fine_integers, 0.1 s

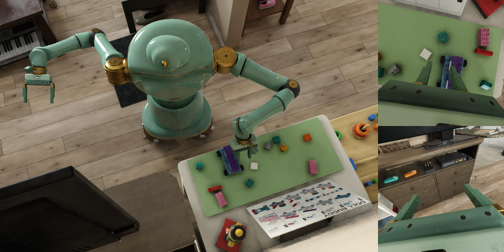R 182 -641 155, 93 -12 -36, -9 -99 10, 110. L 548 285 109, 41 7 -91, 16 -99 -1, 43. Base. Camera 937 5 1635, -35 3 -94, 11 99 -1
18216,-64061,15520,24821,-281,16983,11000,54822,28475,10855,-30217,-2427,-6570,4284,0,0,0

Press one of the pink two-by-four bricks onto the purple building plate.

18222,-64068,15512,24822,-282,16977,11000,55778,33535,10893,-30297,-1769,-6607,4784,3,0,-2
